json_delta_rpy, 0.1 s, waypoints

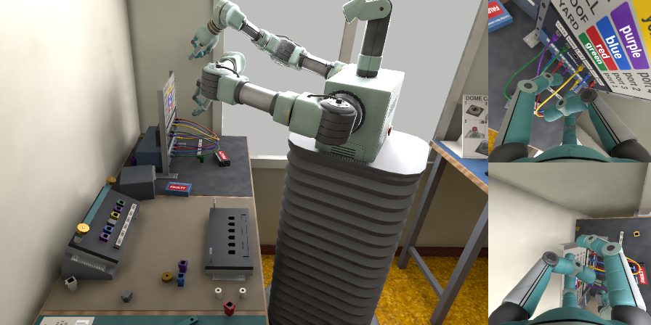R 738 -101 413, 71 -3 -71, -71 3 -71, 31, tips 0 28 103, 18 10 147, -18 11 147. L 635 29 232, 51 36 -78, 74 28 61, 31, tips 0 -29 102, 18 -11 147, -18 -11 147. Base. Camera -144 1034 697, 42 -77 -48, -87 -50 5

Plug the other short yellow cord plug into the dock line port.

{"right": {"position": {"x": 0.3, "y": -0.3, "z": -0.4}, "rotation": {"roll": 0.1, "pitch": -0.1, "yaw": 0.3}, "grip": 0.23, "thumb": {"thumb_x": 0.0, "thumb_y": 0.1, "thumb_z": 0.5}, "index": {"index_x": 0.4, "index_y": 0.4, "index_z": -0.5}, "middle": {"middle_x": 0.0, "middle_y": -0.1, "middle_z": 0.0}}, "left": {"position": {"x": -89.9, "y": 36.3, "z": 27.8}, "rotation": {"roll": 0.1, "pitch": 0.3, "yaw": 8.6}, "thumb": {"thumb_x": 0.0, "thumb_y": 0.1, "thumb_z": -0.4}, "index": {"index_x": 0.0, "index_y": 0.1, "index_z": 0.0}, "middle": {"middle_x": -0.3, "middle_y": -0.2, "middle_z": 0.1}}, "base": {"forward": 0.1, "left": -0.2, "turn_left": 0.0}}
